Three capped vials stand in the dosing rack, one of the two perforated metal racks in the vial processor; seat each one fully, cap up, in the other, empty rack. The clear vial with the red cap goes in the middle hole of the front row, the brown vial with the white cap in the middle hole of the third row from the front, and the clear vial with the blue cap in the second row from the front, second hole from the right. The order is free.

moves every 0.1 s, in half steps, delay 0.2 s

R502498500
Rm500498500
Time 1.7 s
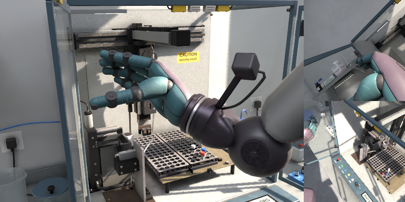C516 R480520351400492495498460591096t515488623i521606624m504606625r487607622l472604602e582469315

Ri498500500m500481499r500489501l500498501
Ri496500500m500456485r500458494l502476507
Ri495500500m502444462r502436467l506446496
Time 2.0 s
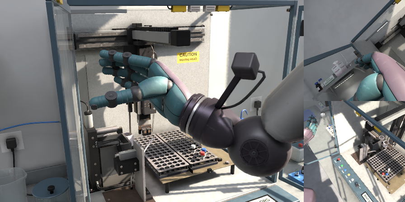C516 R480520351400492495498460591096t515488623i521606624m504601625r487604622l472604603e583469315

Rm502458456r503448447l507438468
Ri498500500m502482468r502476456l504462454
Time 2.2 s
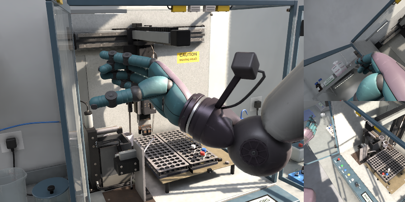C516 R480520351400492495498460591081t515488623i517606624m504562610r488564614l474578609e583469315

Rm501496486l502488462
Rm500499494l500500484
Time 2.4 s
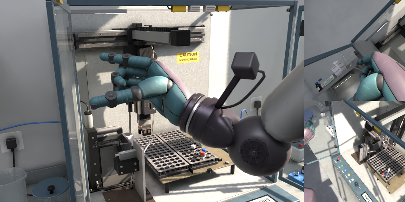C516 R480520351400492495498460591071t515488623i516604624m506544582r490539575l478538577e583469315

R504500499t500501500i500499500m500500496r500501495l501500494
R510506506498504498500t500511501i500489501m500500497
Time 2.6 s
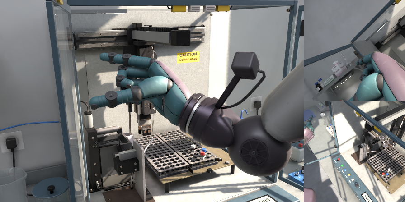C516 R480520351400492495498460591072t515488623i516605624m506544578r490540570l479539562e583469315

R519516520493508495500t500514501i500488501
R532530540488516490500t500515501i500485501r500500499
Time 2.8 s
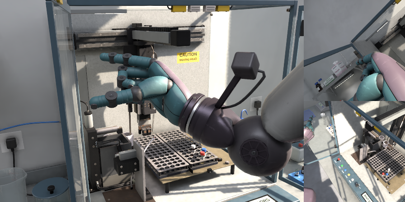C516 R480520351400492495499460592067t515491624i516602625m506544575r490540567l479539560e583469315

R545546562482524486500t500513500i500486500
R556558578477530481500t500513500i500487500
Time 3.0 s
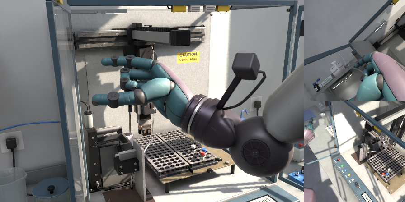C516 R482522354400494498501462593052t515501624i516592625m506544575r490540566l479539559e583469315

R563566588472534477500t500513500i500488500
R566568592472534477500t500512500i500488500
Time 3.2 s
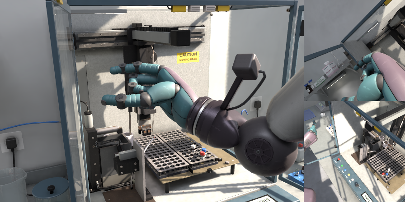C516 R485526359400498506506467594040t515509624i516583625m506544575r490540566l479539559e584469315

R566570592470536478500t500510500i500488500
R566570594472536477500t500509500i500490500
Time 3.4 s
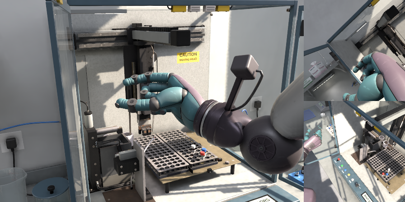C516 R490532367401505515513473596028t515516624i516576625m506544575r490540566l479539559e585469314

R566570594470536476500t500509500i499496500
R566570594470536476500t500503500i499497500
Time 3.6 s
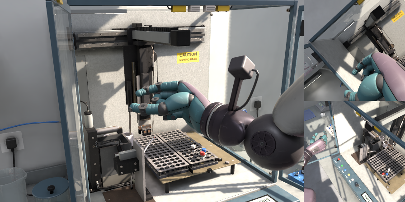C516 R495537375404513523520479596019t515522624i516569625m506544575r490540566l479539559e585469315

R566568594470536476500t500504500
R564568594472536476500t500503499i500494499m500500499r500500499
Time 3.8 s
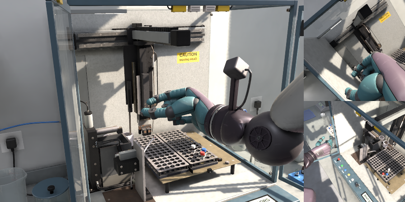C516 R500543383407521531528485595014t515526625i515567625m506544575r490540566l479539559e585469315

R564568594472536477500t501512497i502487497m500500497r500500497l500501498
R563568597472536477500t500501500i500500501m500499500r500500499l500500501
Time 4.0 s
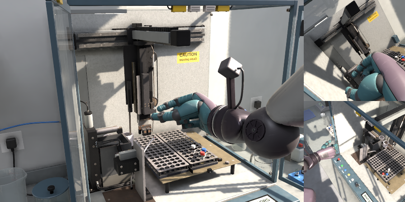C516 R505549390412529537536490593012t515528624i515565625m506544574r490540566l479539559e583469316

R565570596470536478500i499504501m500500501r500500501l500500501
R563570597470536476500i499507501
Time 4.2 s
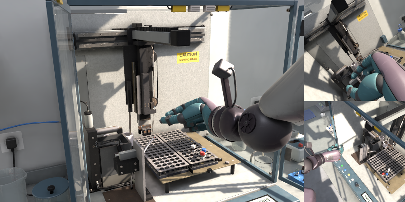C516 R509554398418537543544494589003t516534623i516559624m506543573r490540565l479539558e581469318

R563570597472536476500e446512543
R562568595472536476500t500499500e439516549
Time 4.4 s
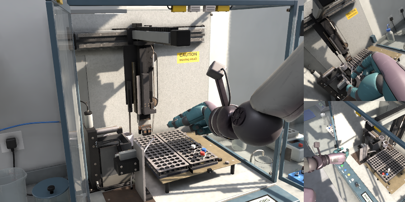C516 R514560406425546547552498585010t515529624i515564625m506544574r490540566l479539560e578470321

R563568597472536477500
R561568597472536477500
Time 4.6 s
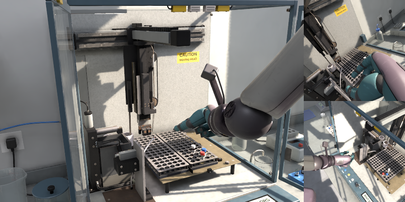C516 R519566414433554550560500580011t515529624i515565625m506544574r490540566l479539560e573471325

R561570597470536478500
R560568595470536478500
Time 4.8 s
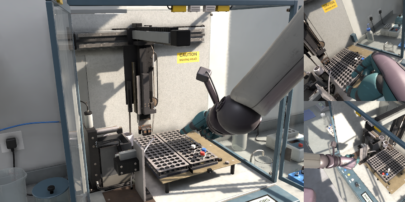C516 R524572422441562552568502574011t515529624i515565625m506544574r490540566l479539560e568472329

R557564592470536476500
R548554577472536476500
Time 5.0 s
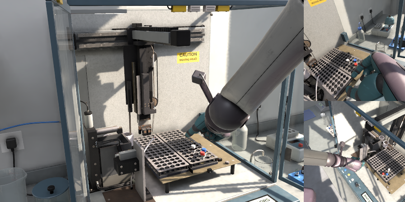C516 R528577429450569552575503567011t515529624i515565625m506544574r490540566l479539560e563475334

R535540558472536476500
R527534545475532479500
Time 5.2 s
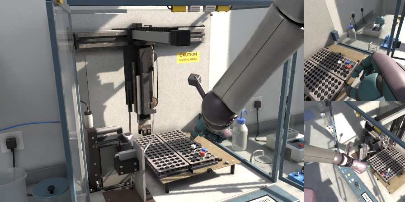C516 R533582437460576551581503559011t515529624i515565625m506544574r490540566l479539560e559478340

R526536543478526484500
R529548555483518489500
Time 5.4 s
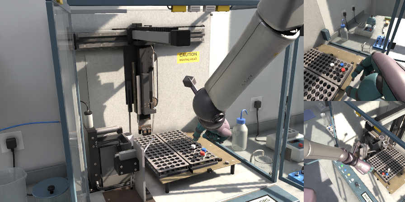C516 R535585441470582549586501551011t515529624i515565625m506544574r490540566l479539560e556481345

R530558571
R525562574
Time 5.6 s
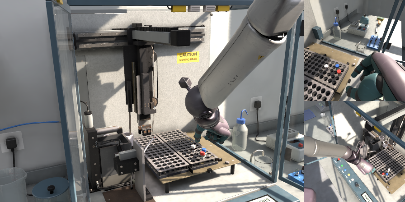C516 R537588444476585547589501546011t515529624i515565625m506544574r490540566l479539560e555484350

R513556567e473554561
R502542547
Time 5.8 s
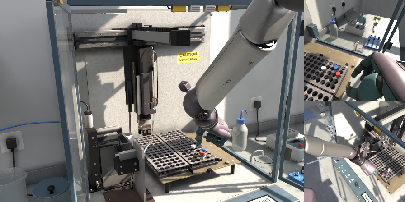C516 R539594451478586545590500544011t515529624i515565625m506544574r490540566l479539560e553488356

hold
hold
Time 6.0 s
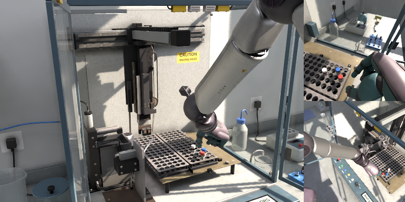C516 R540598455478586545590500544011t515529624i515565625m506544574r490540566l479539560e551491360

hold
hold
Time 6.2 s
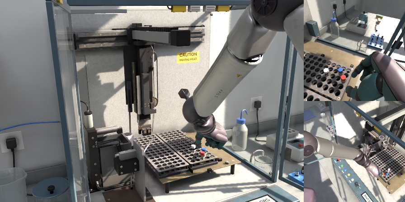C516 R539599457478586545590500544011t515529624i515565625m506544574r490540566l479539560e551493361

hold
hold
hold
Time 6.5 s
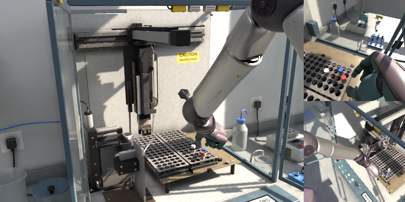C516 R539599457478586545590500544011t515529624i515565625m506544574r490540566l479539560e550493361

R501496496
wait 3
R502500500
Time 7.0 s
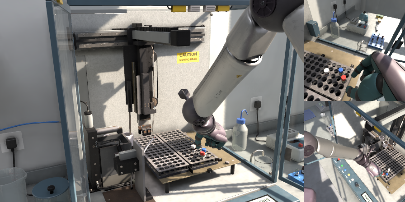C516 R539599457478586545590500544011t515529624i515565625m506544574r490540566l479539560e550493361

R505508511
R508520525500502500500
R511532539
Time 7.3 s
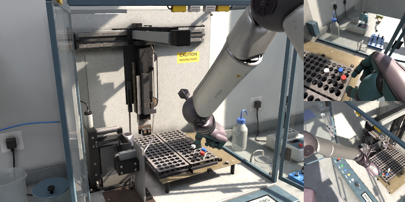C516 R539599457478586545590500544011t515529624i515565625m506544574r490540566l479539560e550493362

R512540546500504500500
R511542541
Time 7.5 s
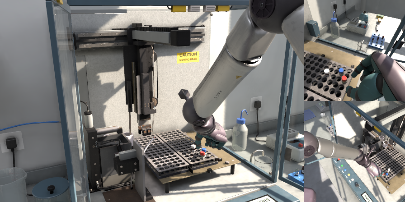C516 R540601459478586545590500544011t515529624i515565625m506544574r490540566l479539560e550495364

R509538531
R505536515
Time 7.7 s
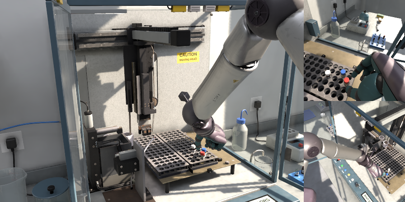C516 R541604463478586545590500543011t515529624i515565625m506544574r490540566l479539560e550499368

R503532505
R504522499
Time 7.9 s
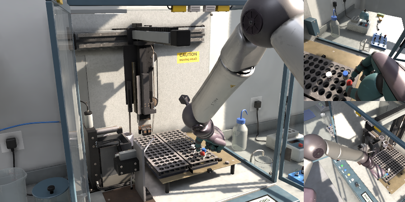C516 R541607465478586545591500542011t515529624i515565625m506544574r490540566l479539560e549501370

R502512498
hold
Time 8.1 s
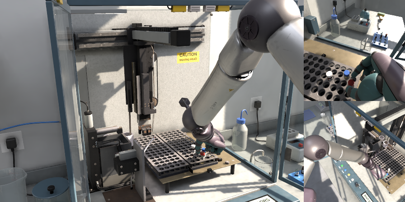C516 R541610466479586546591500542011t515529624i515565625m506544574r490540566l479539560e548503371

Rt500505500i500496500
hold
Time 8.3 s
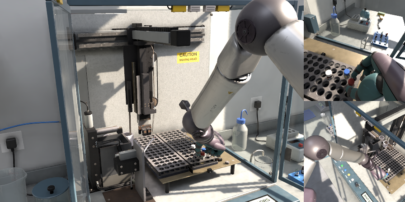C516 R541611466479586546591500542011t515529624i515565625m506544574r490540566l479539560e548503371

Ri500496500
R502498498t500504500i501496500
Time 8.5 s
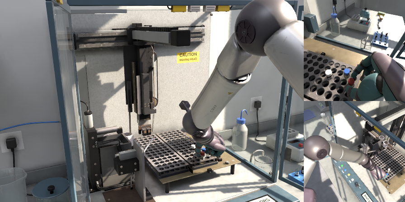C516 R541611466479586546591500542008t515531624i515564625m506544574r490540566l479539560e548503371

Rt500504500i501496500
Rt500501500i500499500
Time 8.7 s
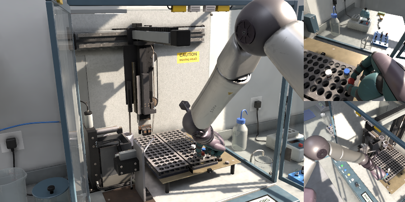C516 R541611466479586546591500542005t515533624i515562625m506544574r490540566l479539560e548503371

Rt500505498i500495498m500500498r500500498l500500498
Rt501508497i501492497m500500497r500500497l501500497
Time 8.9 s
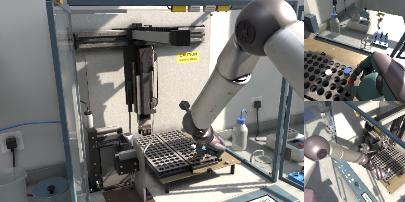C516 R541611466479586546591500542004t515534625i516561626m506544574r490540566l479539560e548503371

Rm500500497
Rt500509498i501492498m500500497r500500497l501501497
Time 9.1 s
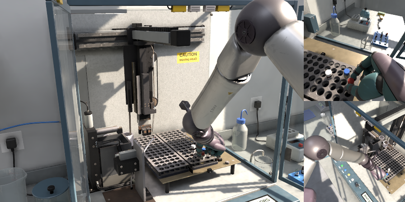C516 R541611466479586546591500542003t515534624i516560625m506544573r490540565l478539559e548503371

Rm500500497r500500497
Rt501508498m500500497l501500498
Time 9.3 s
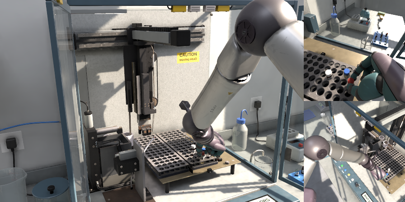C516 R541611466479586546591500542003t515534624i516560625m506544572r490540564l479539557e548503371

Rm500500497r500500497l500500498
hold
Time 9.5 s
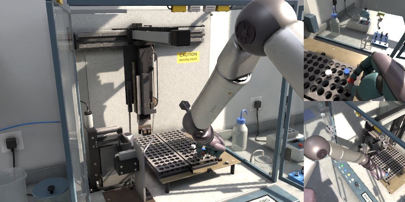C516 R541611466479586546591500542002t515535624i516560625m506544570r490540562l479540555e548503371

Rm500500497r500501497l500500498
R502496498
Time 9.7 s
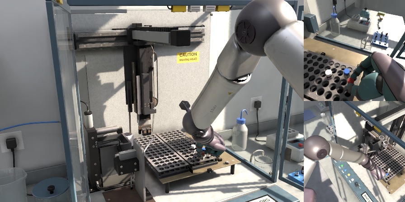C516 R541611466479586546591500542002t515535624i516560625m507544568r490540560l479540554e548503371

R502480498m500500497r500501498l500501498
R499464496
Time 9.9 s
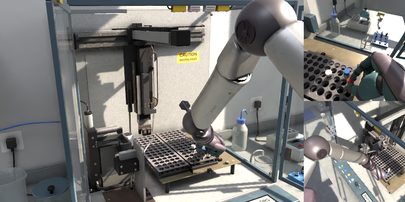C516 R541611466479586546591500542003t515535624i516560625m507544567r490541559l479540553e548503371

R492444494m500501497r500501498e510472479
R481436488500500502500
